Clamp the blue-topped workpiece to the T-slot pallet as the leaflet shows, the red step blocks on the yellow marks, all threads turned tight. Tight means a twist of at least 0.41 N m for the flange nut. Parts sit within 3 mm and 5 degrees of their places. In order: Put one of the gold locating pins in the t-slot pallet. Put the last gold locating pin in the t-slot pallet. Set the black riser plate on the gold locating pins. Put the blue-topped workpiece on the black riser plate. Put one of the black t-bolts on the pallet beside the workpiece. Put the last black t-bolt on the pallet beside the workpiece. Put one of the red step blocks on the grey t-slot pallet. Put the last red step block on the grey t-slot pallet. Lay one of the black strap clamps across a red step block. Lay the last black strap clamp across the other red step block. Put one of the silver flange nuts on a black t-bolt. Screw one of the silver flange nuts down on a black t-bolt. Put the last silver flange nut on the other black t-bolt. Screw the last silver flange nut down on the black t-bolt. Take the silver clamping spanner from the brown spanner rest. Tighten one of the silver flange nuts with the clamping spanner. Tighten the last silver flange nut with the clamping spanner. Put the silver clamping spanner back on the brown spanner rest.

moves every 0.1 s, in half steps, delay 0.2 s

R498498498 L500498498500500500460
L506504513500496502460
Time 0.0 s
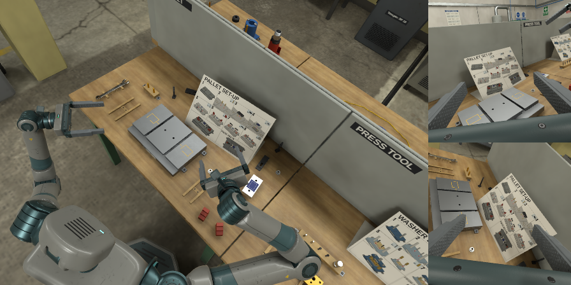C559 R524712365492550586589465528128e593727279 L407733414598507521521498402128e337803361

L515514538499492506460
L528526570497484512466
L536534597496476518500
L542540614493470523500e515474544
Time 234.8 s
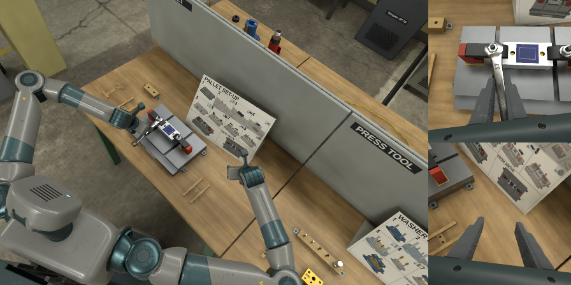C559 R549764378496585553600500508060e572722261 L445780434532586539578499438017e341705424

L477498519502538500500
L479498520502538500500
L479498522502538500500
L481498522502538500500
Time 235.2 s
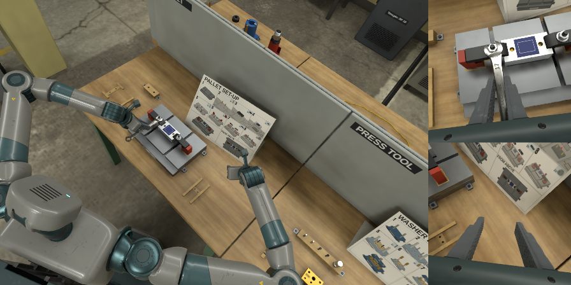C559 R549765378496585553600500508060e572722261 L442780436540587531562499422017e331706422

L483498524502538500500
L483498524502538500500
L485498524502538498500
L487498525502536498500
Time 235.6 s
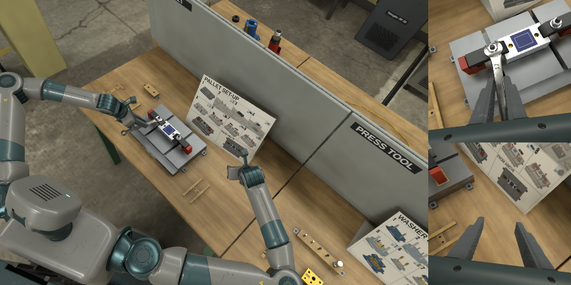C559 R549765377496585553600500508060e572722261 L440780439545587522546499411017e325708421

L489498523504532499500e488504497
L491498521504528500500e496506500
L492498519504526500500e498506500
L494496519502524500500
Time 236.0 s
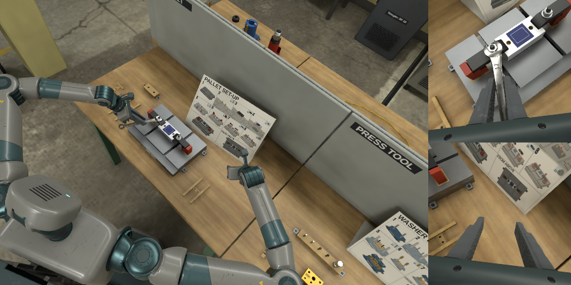C559 R549765377496585553600500508060e572722261 L438780443549586512526499404017e322709420

L494498519502524500500
L496496518502524500500
L496498518502522498500
L496498516502520498500
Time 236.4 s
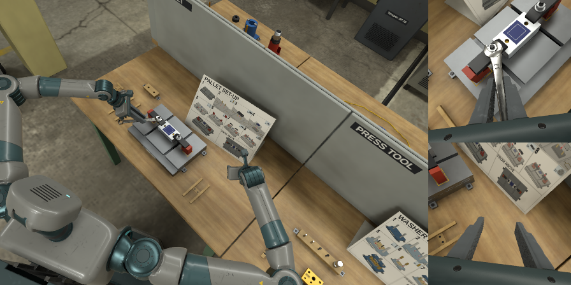C559 R549765378496585553600500508060e573722261 L437780446550586504511499401017e322711420

L497498512502514498500
hold
hold
hold
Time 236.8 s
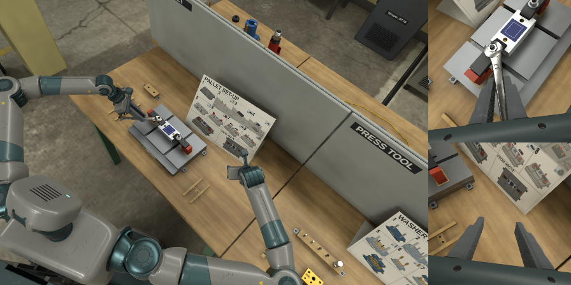C559 R549765378496585553600500508060e572722261 L437780447551586500502499400017e322713420

hold
L494498499502496500500
L491498495502492500500
L479498491
L467496488
L457486487
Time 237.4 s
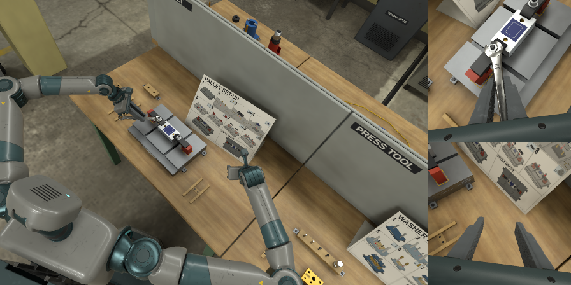C559 R549765378496585553600500508060e572722261 L437780447551586502504500400017e321713420

L459476489500498500500
L463460506500490500500
L467454526500484500500
L454464559500474500500e481480490
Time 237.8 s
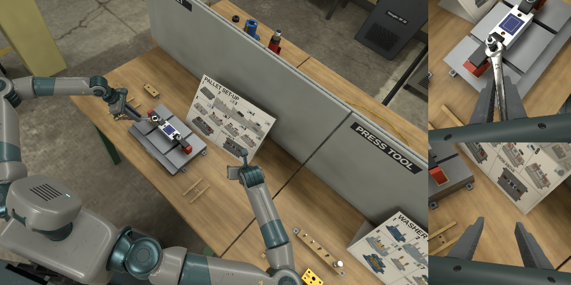C559 R549764378496585553600500508060e572722261 L430778446551586503506500400017e315711418

L439484589500468500500e477490489
L424506612500466500500e479502491
L419518619500466500500
L419526619502468500500
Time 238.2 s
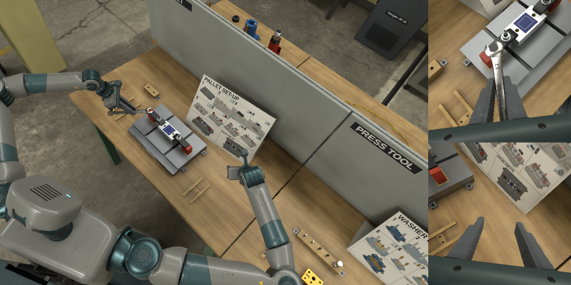C559 R549765378496585553600500508060e572722261 L423773456549586510521500402017e310709416

L421530617502468500500
L421534615502468502500
L421536615502468502500
L422542613502468502500
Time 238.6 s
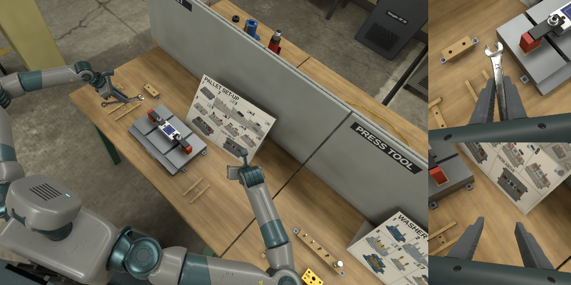C559 R549765378496585553600500508060e572722261 L409778477547586519538499408017e308713415

L422546613502470500500
L424552612502468500500e527530513
L426556608502468500500e533530514
L436560595502468500500
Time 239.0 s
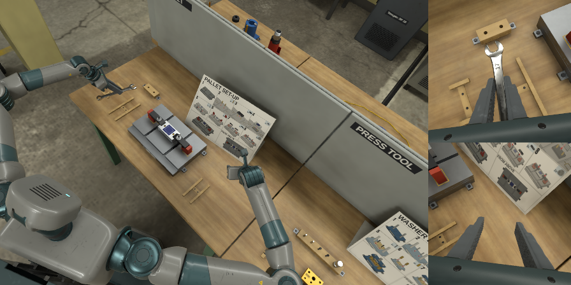C559 R549765378496585553600500508060e572722261 L396786496542587527554499416017e310718416

L446562576502470500500
L466556548502478500500
L481546524
L493536507502494500500
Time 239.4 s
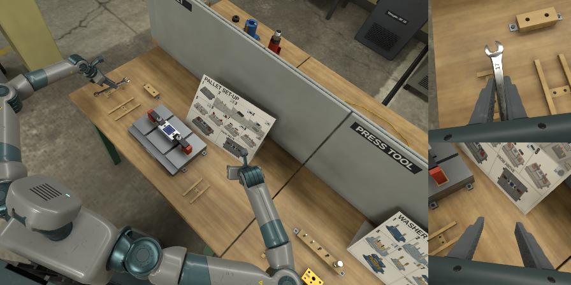C559 R549765378496585553600500508060e572722261 L385798513536587534570499428017e315723419

L500530498
L500520496
hold
hold
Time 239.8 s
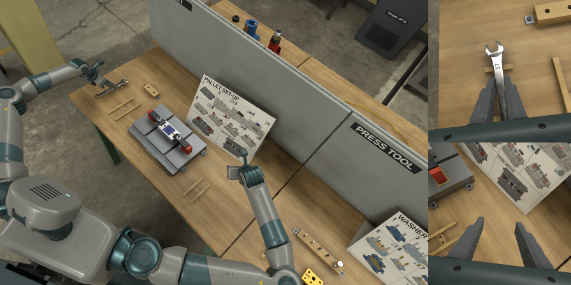C559 R549764378496585553600500508060e572722260 L384804514535586536571500430017e316726419

L498498498
hold
hold
L500498498500500500515
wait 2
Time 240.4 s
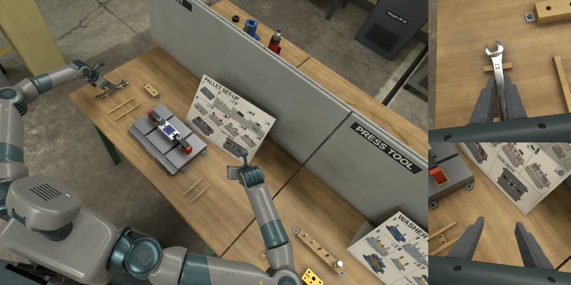C559 R549764378496585553600500508060e572722261 L384804514535586536571500430017e316726419

hold
L498488498
L498466498
L496436498500500500528
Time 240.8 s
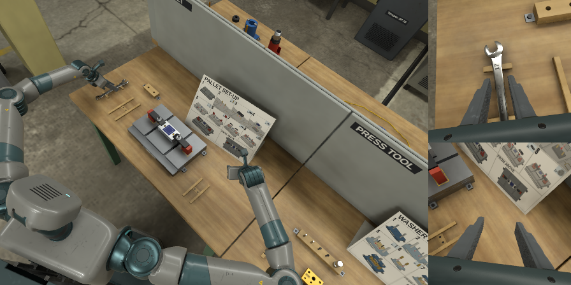C559 R549765378496585553600500508060e572722261 L385804514535587536571500430032e316726419

L497408496
L491392489
L486386484
L477402475
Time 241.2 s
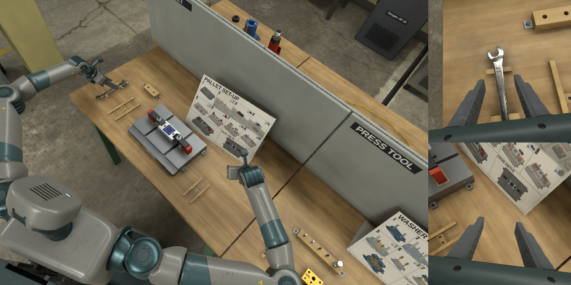C559 R549765378496585553600500508060e572722261 L384793514535586536571500430060e314720418

L471434470
L473468473e473476487
L482488482e485488492
hold
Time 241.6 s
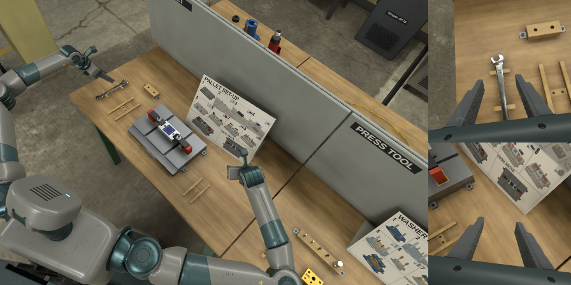C559 R549764378496585553600500508060e572722261 L381778510535586536571500430060e308714415

hold
hold
hold
hold
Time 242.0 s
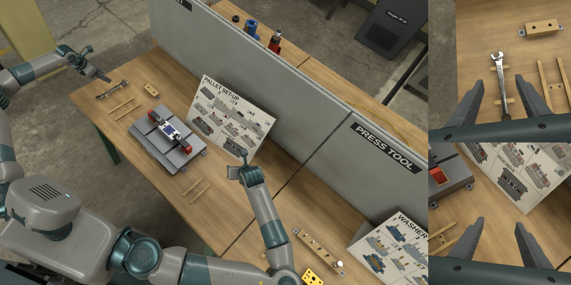C559 R549765378496585553600500508060e572722261 L379778509535587536571500430060e307713414

hold
hold
hold
hold
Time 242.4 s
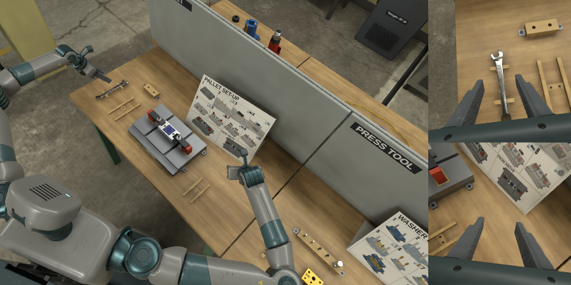C559 R549764378496585553600500508060e572722261 L379778508535587536571500430060e307713414

hold
hold
hold
hold
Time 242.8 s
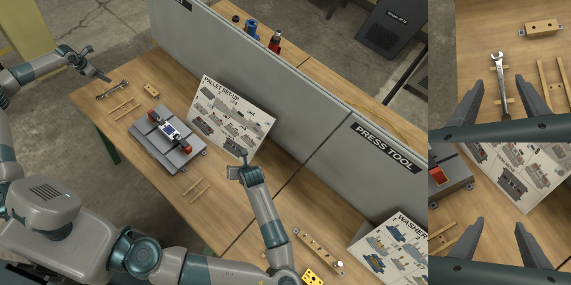C559 R549765378496585553600500508060e572722261 L379778508535587536571500430060e307713414

done
